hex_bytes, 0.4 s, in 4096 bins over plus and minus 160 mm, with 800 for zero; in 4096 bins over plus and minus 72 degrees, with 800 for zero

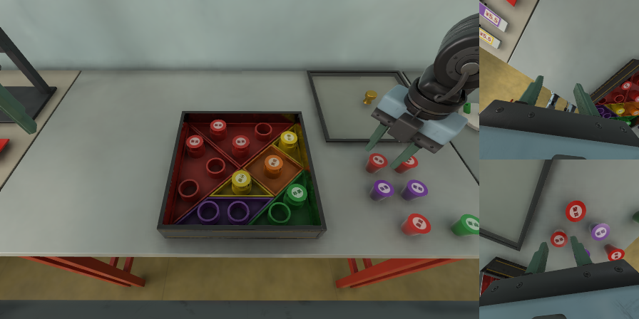R 285 360 269, -1 100 0, 65 0 -76, 44. L -341 241 219, 1 100 0, 91 -1 41, 60. Base. Head 0 55. Camera 419, 0 82 58, 100 0 0

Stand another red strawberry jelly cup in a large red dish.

80380983B807801804995800800800800800800742800800800800800
